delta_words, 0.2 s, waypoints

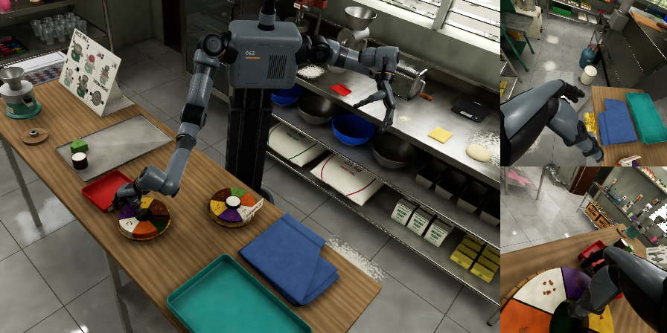R -352 1142 995, -1 100 0, -93 -1 37, 50, tips 17 1 124, 28 92 125, 6 44 74, -13 40 66. L 480 757 1140, -66 64 -40, -74 -42 53, 96, tips 17 13 122, 29 -106 124, 6 -107 125, -18 -107 121. Base. Camera 1188, 6 67 74, 100 -9 0

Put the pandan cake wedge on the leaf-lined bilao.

R left 1 up 21 away 2 tipaway 0 open 2t500499500i501501500m500501501r500500500 L right 0 B500500500
